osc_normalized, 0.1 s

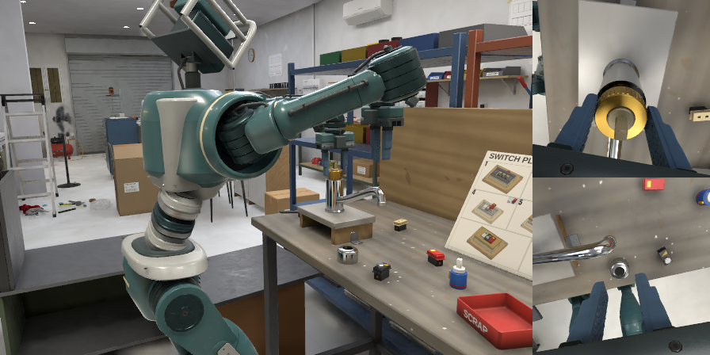R 444 -213 1080, -1 -1 -100, -10 -99 1, 30. L 486 22 997, 0 0 -100, 98 -21 0, 49. Base. Camera -336 -986 1232, 49 85 -19, 87 -50 -3

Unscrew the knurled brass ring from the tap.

[0.000, 0.000, 0.000, 0.000, 0.000, 0.000, 0.45, -0.001, -0.003, -0.002, 0.001, 0.000, 0.177, 0.29, 0.000, 0.000, 0.000]
